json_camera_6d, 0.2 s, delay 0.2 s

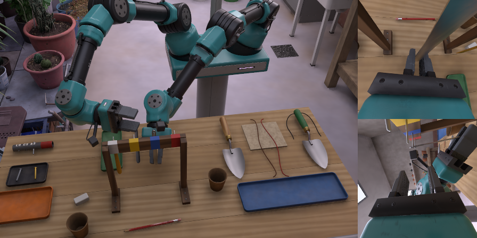R -141 4 1080, 97 17 -19, 1 72 69, 45. L -74 133 1126, -3 98 -20, -100 -3 3, 13. Camera 1784, -1 -72 -69
{"right": {"position": [-0.141, 0.004, 1.080], "rotation": [-0.253, 0.673, -0.695, 0.009, 0.720, 0.694], "gripper": 0.045}, "left": {"position": [-0.074, 0.133, 1.126], "rotation": [-0.022, -0.203, -0.979, -0.999, -0.027, 0.028], "gripper": 0.013}}

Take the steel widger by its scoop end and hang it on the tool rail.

{"right": {"position": [-0.141, 0.004, 1.080], "rotation": [-0.253, 0.673, -0.695, 0.009, 0.720, 0.694], "gripper": 0.045}, "left": {"position": [-0.073, 0.144, 1.120], "rotation": [-0.023, -0.203, -0.979, -0.999, -0.027, 0.029], "gripper": 0.000}}
